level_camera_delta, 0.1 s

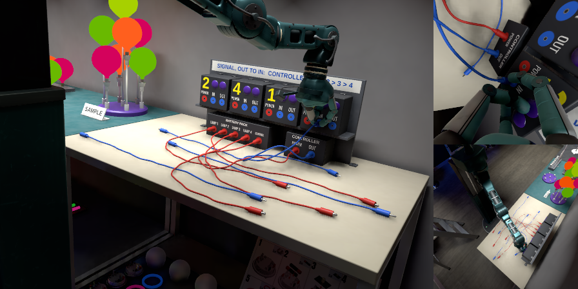R 308 236 1045, 31 85 43, 50 -53 68, 21, tips 0 30 107, 12 7 150, -11 6 150. Base. Camera 367, 2 29 96, 100 -8 0

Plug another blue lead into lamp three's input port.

R502500504501500499500t500500500i477487484m522487484 B500500500
